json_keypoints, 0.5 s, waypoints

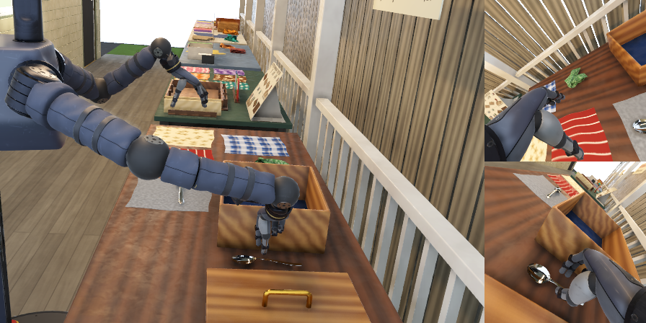R 607 -391 57, 0 0 -100, 23 97 0, 26, tips 15 26 125, 24 67 125, 6 68 125, -10 40 66, -22 39 59. L 555 302 262, 0 0 -100, -100 0 0, 96, tips 15 12 123, 21 -106 124, 4 -106 125, -13 -107 122, -28 -104 102. Base. Camera 152 -1453 686, 32 89 -33, 95 -31 8
{"right": {"points": [607.7, -391.7, 176.5, 601.9, -413.8, 56.5, 612.4, -369.0, 56.6], "thumb": [14.7, 26.3, 124.7], "index": [23.7, 67.0, 125.3], "middle": [6.2, 67.5, 125.5], "ring": [-10.1, 40.2, 66.3], "little": [-21.6, 38.6, 59.1]}, "left": {"points": [555.2, 301.9, 381.9, 497.1, 301.9, 261.9, 613.1, 301.9, 261.8], "thumb": [15.1, 12.0, 123.1], "index": [21.1, -105.7, 124.2], "middle": [4.0, -106.2, 125.3], "ring": [-12.5, -106.9, 121.5], "little": [-28.1, -104.4, 102.2]}, "base": [0.0, 0.0, 0.000]}

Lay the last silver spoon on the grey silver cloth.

{"right": {"points": [608.3, -389.0, 142.0, 602.7, -411.1, 21.9, 613.2, -366.3, 22.0], "index": [23.7, 66.6, 125.7], "middle": [6.3, 67.5, 125.5], "ring": [-10.2, 40.6, 66.2], "little": [-21.1, 38.9, 58.6]}, "left": {"points": [555.0, 301.9, 382.0, 497.0, 301.9, 262.0, 613.0, 301.9, 261.9]}, "base": [0.1, 0.0, 0.000]}
